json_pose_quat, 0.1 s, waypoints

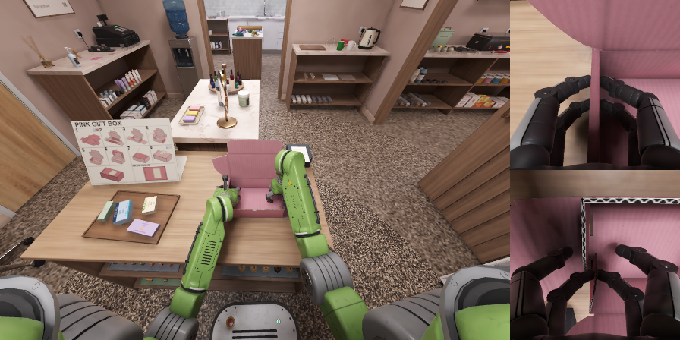R 528 -115 45, 18 0 -98, 0 100 0, 55, tips 18 -36 146, 18 35 145, -18 7 144, -18 -7 144. L 570 107 36, 76 2 -65, -2 -100 -6, 5, tips 18 11 144, 18 -10 145, -18 -8 145, -18 13 143. Base. Camera 110 -1 658, 69 -1 -73, -2 -100 0
{"right": {"position": [0.528, -0.115, 0.045], "rotation": [0.092, -0.002, 0.996, 0.000], "gripper": 0.055, "thumb": [0.018, -0.036, 0.146], "index": [0.018, 0.035, 0.145], "middle": [-0.018, 0.007, 0.144], "ring": [-0.018, -0.007, 0.144]}, "left": {"position": [0.570, 0.107, 0.036], "rotation": [0.021, -0.908, 0.021, -0.417], "gripper": 0.005, "thumb": [0.018, 0.011, 0.144], "index": [0.018, -0.010, 0.145], "middle": [-0.018, -0.008, 0.145], "ring": [-0.018, 0.013, 0.143]}, "base": [0.000, 0.000, 0.000]}

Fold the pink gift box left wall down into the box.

{"right": {"position": [0.529, -0.116, 0.042], "rotation": [0.089, -0.002, 0.996, 0.000], "middle": [-0.018, -0.006, 0.137], "ring": [-0.018, 0.005, 0.138]}, "left": {"position": [0.578, 0.106, 0.041], "rotation": [0.008, -0.899, 0.024, -0.438], "gripper": 0.000, "thumb": [0.018, 0.008, 0.143], "index": [0.018, -0.003, 0.142], "middle": [-0.018, 0.001, 0.141], "ring": [-0.018, 0.012, 0.143]}, "base": [-0.001, 0.000, 0.000]}
